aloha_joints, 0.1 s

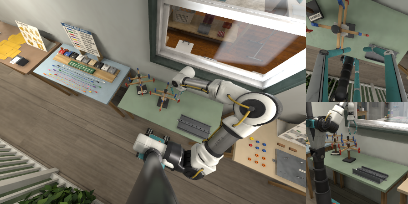R joints 146 9 -134 114 140 -52 168, 473 -13 383, 0 0 -100, -23 -97 0, 47, tips 0 -30 200, 26 15 199, -26 14 199. Torso joints 424. Base. Camera 36 18 1180, 35 15 -92, 39 -92 0
[2.542, 0.163, -2.337, 1.996, 2.443, -0.916, 2.932, 0.27, 0.000, -0.030, 0.200, 0.026, 0.015, 0.199, -0.026, 0.014, 0.199, 0.424, 0.000, 0.000, 0.000]

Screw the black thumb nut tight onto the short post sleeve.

[2.587, 0.219, -2.358, 2.053, 2.446, -0.930, 2.911, 0.27, 0.000, -0.030, 0.200, 0.026, 0.015, 0.199, -0.026, 0.014, 0.200, 0.424, 0.000, 0.000, 0.000]
